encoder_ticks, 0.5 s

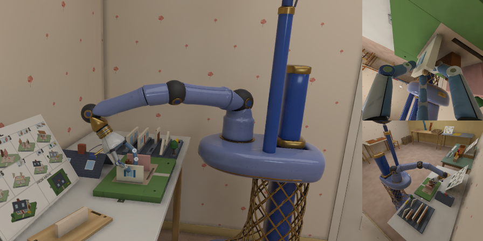R joints 139 -77 136 46 54 107 100, 477 286 70, -62 3 -79, -3 -100 -2, 25, tips 0 -24 146, 16 10 146, -16 10 146. Torso joints 562. Base. Camera 157 1310 522, 12 -96 -24, -99 -14 5
3625,1173,3595,2572,2662,3266,3190,25,0,-24,146,16,10,146,-16,10,146,562,0,0,2048

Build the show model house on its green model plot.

3593,1270,3559,2654,2561,3289,3088,42,0,-29,146,25,15,146,-25,14,146,560,0,0,2048
